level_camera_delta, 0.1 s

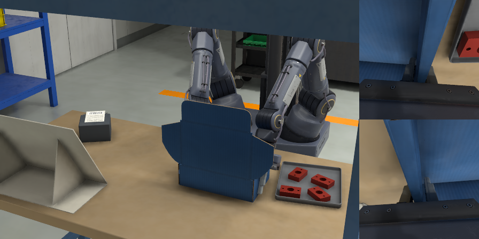R 6 832 1494, -20 89 -41, 89 0 -45, 20. L 229 834 1382, -20 90 -40, 89 0 -45, 16. Base. Camera 860, -1 39 92, 100 1 0

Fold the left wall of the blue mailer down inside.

R500500500500500500510 L500500500500500500533 B500500500
